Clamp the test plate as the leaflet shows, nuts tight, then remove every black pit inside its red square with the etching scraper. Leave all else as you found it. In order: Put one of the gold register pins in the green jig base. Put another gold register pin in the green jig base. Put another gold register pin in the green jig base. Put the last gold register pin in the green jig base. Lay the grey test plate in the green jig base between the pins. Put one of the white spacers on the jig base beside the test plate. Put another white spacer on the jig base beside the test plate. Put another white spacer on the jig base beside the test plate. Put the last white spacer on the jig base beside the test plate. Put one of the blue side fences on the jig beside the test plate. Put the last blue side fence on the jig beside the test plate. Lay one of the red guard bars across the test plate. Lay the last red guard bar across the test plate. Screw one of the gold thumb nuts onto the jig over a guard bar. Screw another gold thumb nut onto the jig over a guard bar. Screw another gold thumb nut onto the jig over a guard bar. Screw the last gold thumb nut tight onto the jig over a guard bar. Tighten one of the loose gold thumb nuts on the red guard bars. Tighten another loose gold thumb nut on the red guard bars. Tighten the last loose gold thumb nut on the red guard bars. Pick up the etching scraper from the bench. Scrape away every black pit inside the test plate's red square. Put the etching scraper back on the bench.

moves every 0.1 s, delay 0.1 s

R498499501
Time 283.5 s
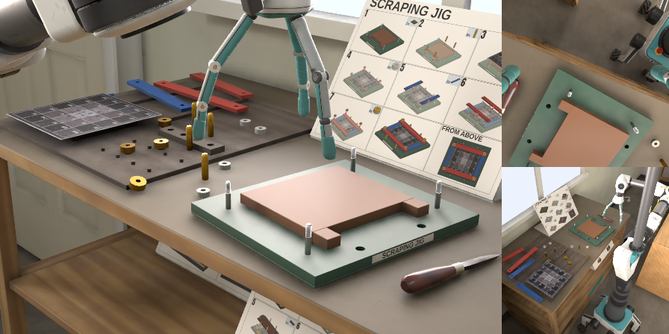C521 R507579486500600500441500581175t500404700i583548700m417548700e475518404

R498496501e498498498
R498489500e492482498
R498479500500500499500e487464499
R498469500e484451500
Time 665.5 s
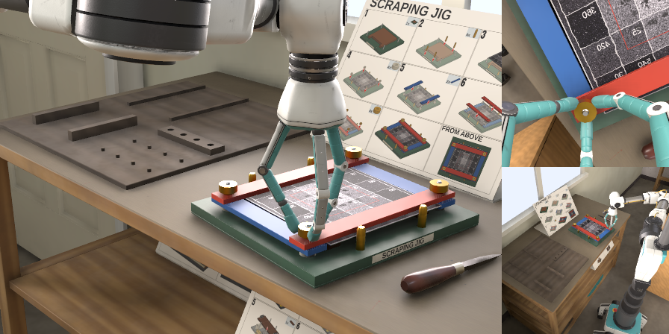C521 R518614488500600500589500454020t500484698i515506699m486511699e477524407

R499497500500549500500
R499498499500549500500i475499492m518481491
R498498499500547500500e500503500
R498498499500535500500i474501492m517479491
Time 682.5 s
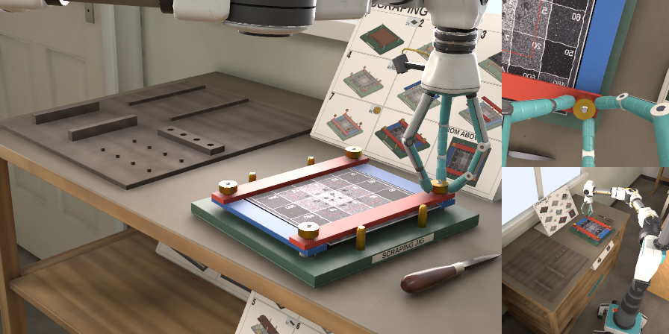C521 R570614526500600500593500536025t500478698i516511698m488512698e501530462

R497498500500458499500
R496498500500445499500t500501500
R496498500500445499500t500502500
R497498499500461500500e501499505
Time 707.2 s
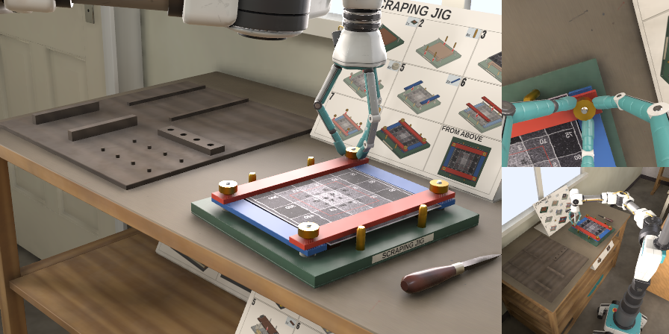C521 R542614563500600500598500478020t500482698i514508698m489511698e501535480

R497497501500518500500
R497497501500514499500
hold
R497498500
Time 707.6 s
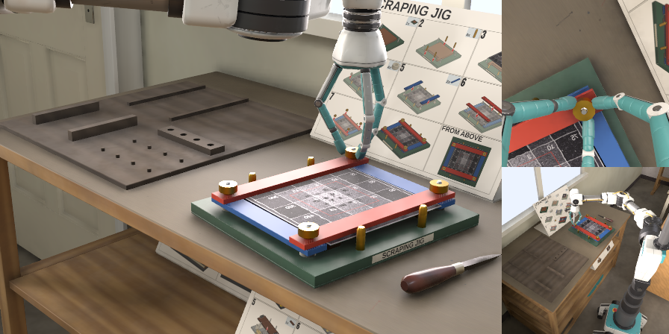C521 R542614563500600500593500463020t500482698i512507698m487511698e501535480

Rt500519494i477497491
hold
hold
R498498499500500500500
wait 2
Ri478498493
R498498499
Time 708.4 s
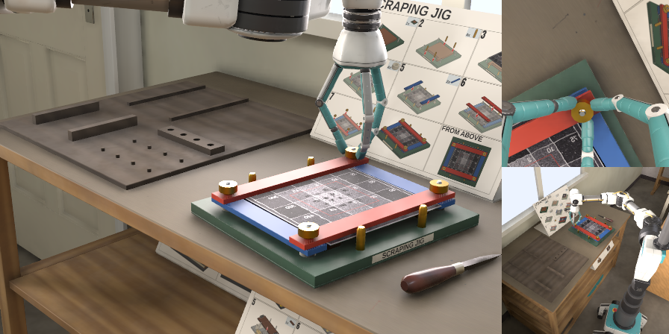C521 R543614564500600500593500463019t500482698i510507698m486511698e501535480

hold
R498498499500500500500
hold
Ri481498493
R497498498t500510497i490499497m511488495
R496498497499502500500t500499500i501500500m501500500
R495498497m499500500
R496498497t500498500i500501500m498499500
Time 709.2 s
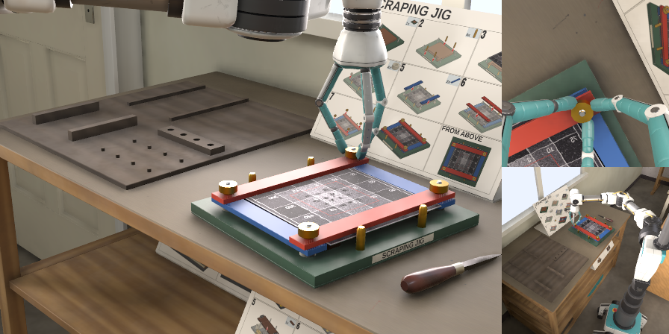C521 R542613563500600500593500462022t500481698i512507699m486513699e501535480

R497498498500490500500t500498500i500501500m497499500
R497498498500471500500t500497500i500501499m498500500
R498499499500453500500t500499500m498500500
R498499499500442500500t500501500m499500500
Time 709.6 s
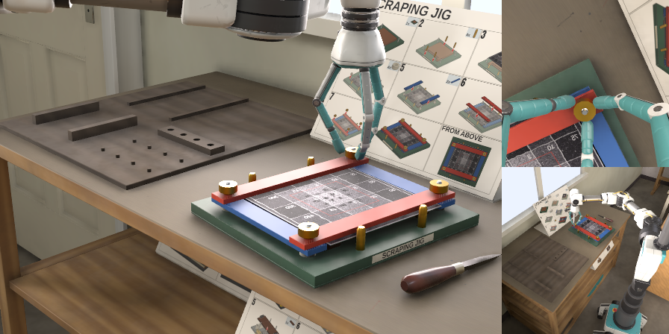C521 R542613563500600500597500477028t500478698i515510699m483513699e501535479

R498498499500449500500t500502500i498499499
R498498499500466500500e500499502
Ri498497499
hold
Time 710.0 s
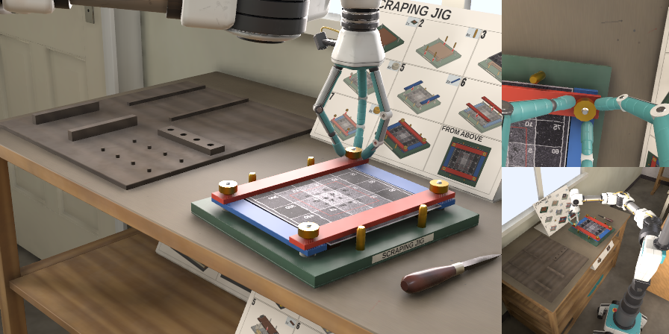C521 R542613563500600500596500528028t500479698i514512698m482513699e501535479

Ri498495499
hold
Rt500499502i503498501m500497501
Rt500505501i503500501m502496500
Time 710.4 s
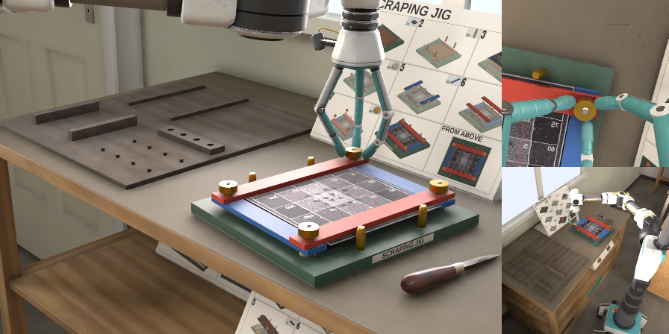C521 R542613563500600500595500531028t500479699i516510699m482512699e501535479

Rt500503501m503497500
Rt500505500m504497500
Rt500499500m504498500
Rt500505498i495497498m505497498
Rt500514495i484491495m515491494
Rt500517494i481489493m518489492
Ri483490494
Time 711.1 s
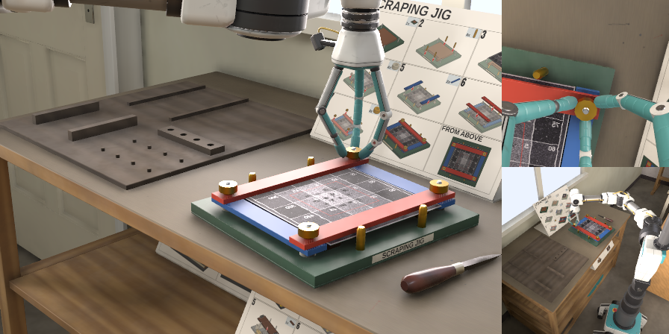C521 R542613563500600500595500530021t500483699i515509698m485508699e501535479

Rm518489492
R498498500500502500500
R498498500500508500500
R498498500500514500500
R498498500500520500500
R497498501500522500500
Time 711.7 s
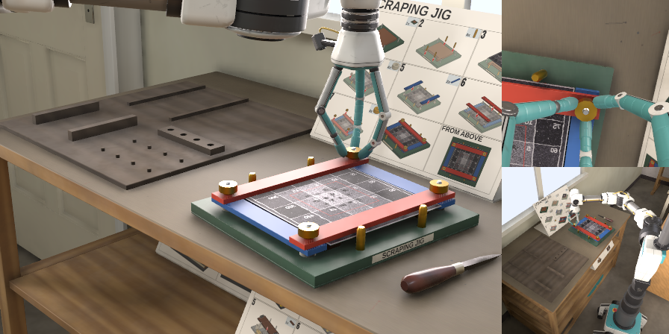C521 R542613563500600500598500522021t500484698i516508698m486509699e501535479

R497498501500523500500t500515495i480492493m518486492
R498498501500523500500t500517494i477492491m520482490
R498498500500524500500t500519494i473492490m521479489
R498498500500523500500t500519493i471493489m522477488e500499502
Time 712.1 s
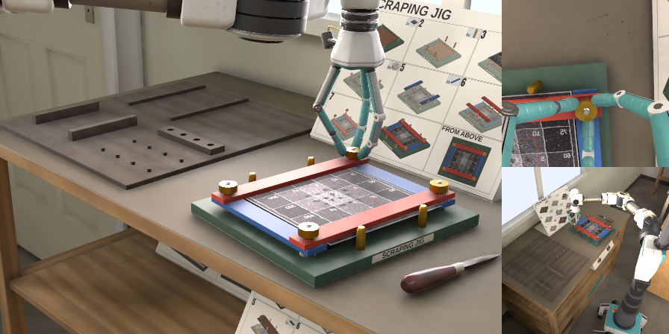C521 R541614563500600500600500496020t500485698i517505698m488512699e501536479

R498498500500517500500i471495490m521475488
Ri470497490m520473488
Ri469499490m518471488
Ri469500490m517470488
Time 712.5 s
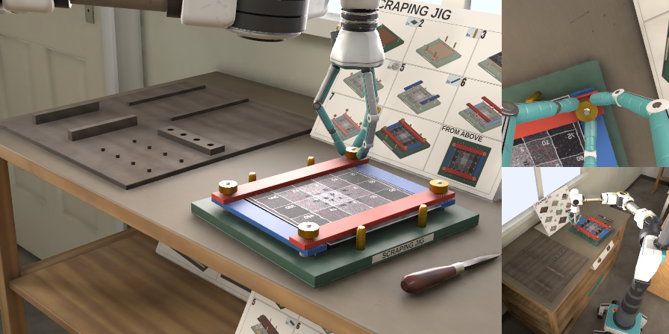C521 R541614563500600500598500479020t500485698i517503698m489514699e501535479

Ri468501490m517469488
Ri468502489m516468487
R498498500500504500500
R498498500500509500500i473494489m516467487
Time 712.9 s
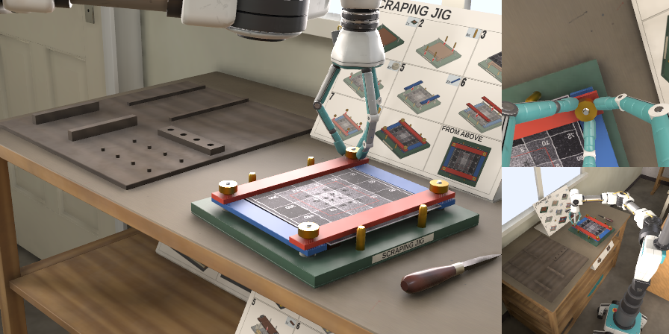C521 R542614563500600500598500479021t500484698i512512698m489513698e501535479

R497498500500515500500i476490490
R497498500500518500500
R497498500500520500500
R497498501500520500500
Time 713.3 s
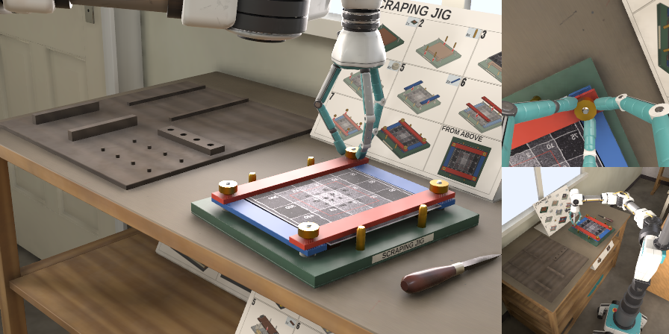C521 R542614563500600500593500463021t500483698i514510698m491513698e501535479

R497498501500517500500
Ri473494490m512468488
hold
Rt501522493i476495491m514466488
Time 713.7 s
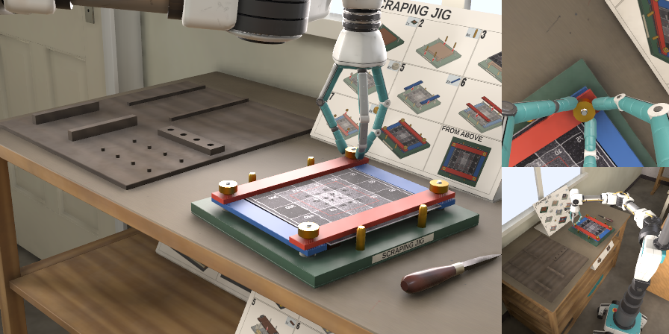C521 R542614563500600500587500451020t500483698i512508698m489514698e501535480

hold
hold
R498498499500500500500
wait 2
R497498499
R498498499500500500500
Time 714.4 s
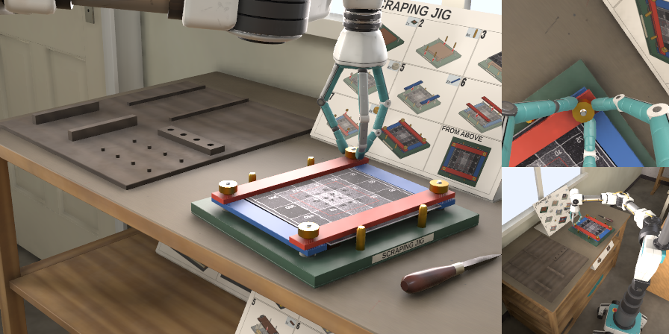C521 R542614563500600501587501451019t500483699i511508698m489513699e501536480

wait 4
R496498499500502500500t500511497i489498497m511487495
R494498498t500501500i500500501m501500500
R494498498499502499500t500499500i501501500m499500500
Rt500498500m497499500
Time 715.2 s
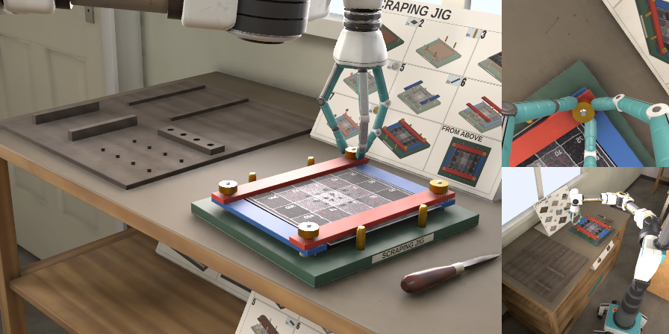C521 R542613563500600501587501450022t500482699i514508699m489516699e501536479

Rt500497500i500500499m497498500
Rt500497500i500500499m497499500
Rt500491501i507504500m490502500
R498497499t500486500i514509500m485504500
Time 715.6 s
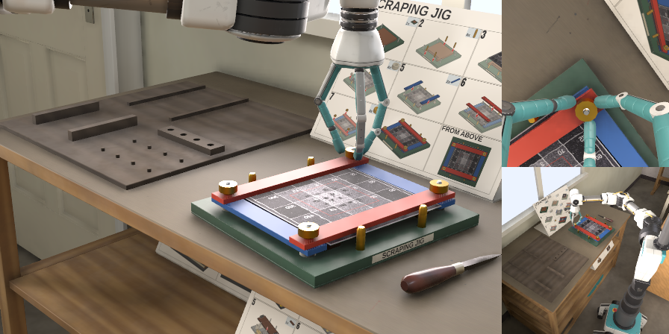C521 R541613563500600500586500450029t500478699i517510699m485515699e501536479

R499484497500496500500t500483500i519511500m483505500
R500471492500489500500t500486500i515508500m486505500
R503468475500474500500i507504500
R505474456500459500500i502501501
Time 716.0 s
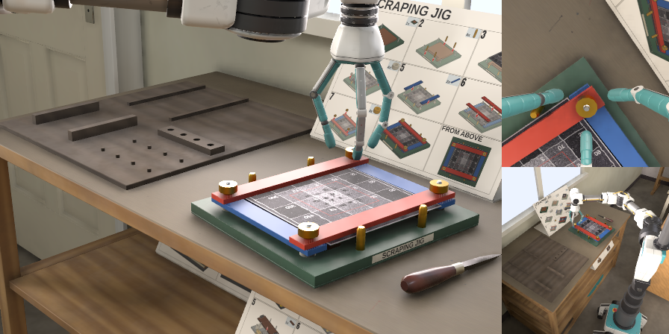C521 R542608562500600500589500455070t500459699i536521699m465521699e502533477

R508486440500448501500
R509492432500443501500
R510497430500442501500
R510498430500441500500
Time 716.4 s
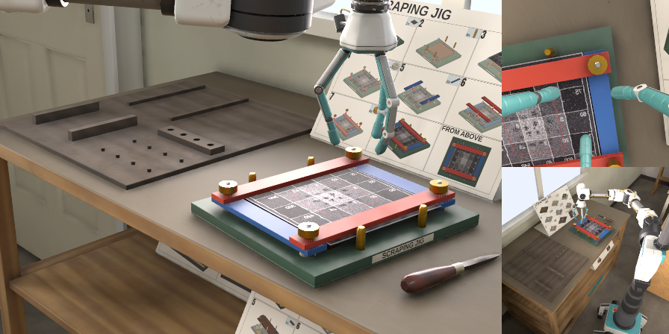C521 R545604544500600500600500509073t500457699i537522700m463522699e501531459

R510498431500441500500
R509498431499441500500
R509498431499441500500
R509498430499442500500
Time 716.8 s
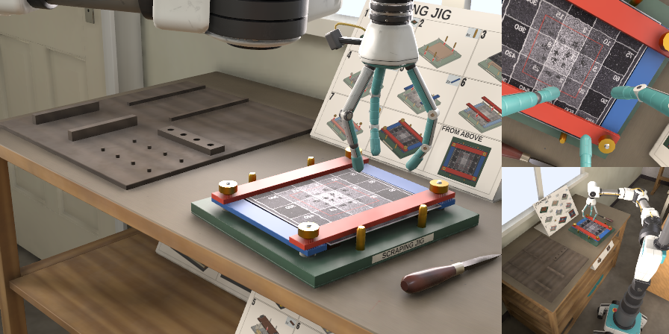C521 R548604521500600500573500568073t500457699i537522700m463522699e497529441

R510498430500442500500
R510498430500442500500
R510499431500441500500
R509501431499441500500
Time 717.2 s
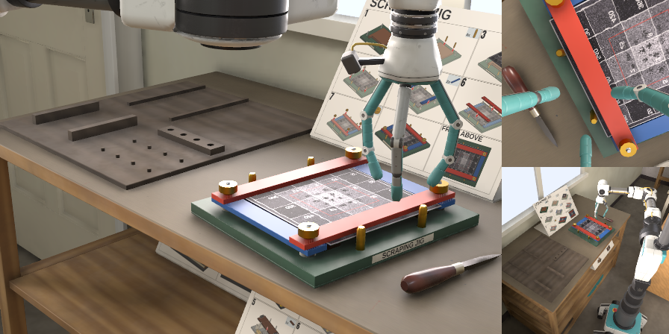C521 R552604499500600500517500598073t500457699i537522700m463522699e490525426

R508508437499444500500
R507516444499449500500e486497477
R505522462500460500500e492501487
R502523478500472500500e497504495
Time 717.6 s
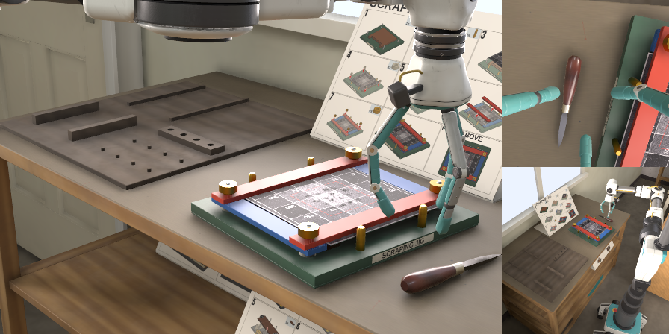C521 R555607479500600500458500591073t500457699i537522700m463522699e485523418

R500517491
hold
hold
hold
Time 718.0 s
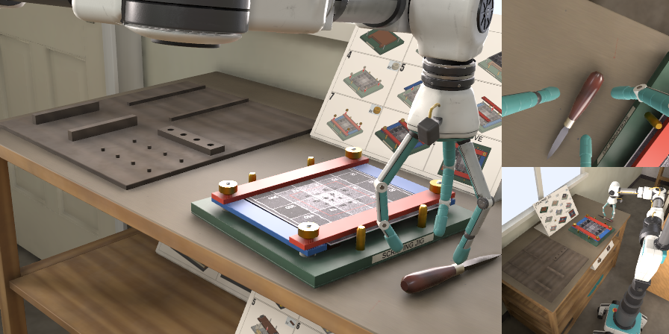C521 R556613475500600500442500582073t500457699i537522700m463522699e485523417

hold
R500507501
R503515503
R504523504
